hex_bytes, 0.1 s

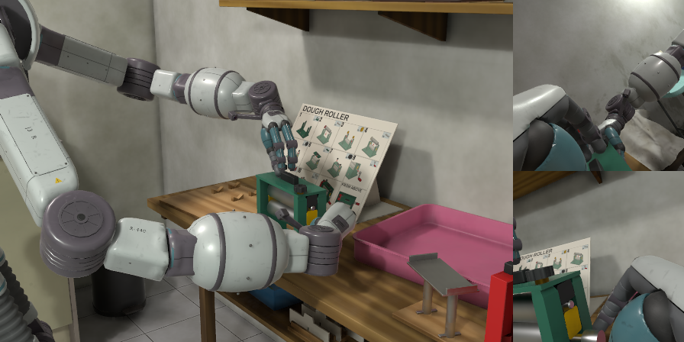R 139 536 1339, -21 55 81, 76 -42 49, 6, tips 21 40 153, 24 76 155, 9 56 79. L 56 422 1476, 14 85 -50, -21 52 82, 37, tips 22 -31 152, 30 -88 155, 6 -88 154. Camera 1433, 0 28 96, 100 1 0

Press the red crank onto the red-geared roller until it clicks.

8037FC801800800800FFF8008008008008008008008008008017FF801800800800A8F800800800800800800800800800
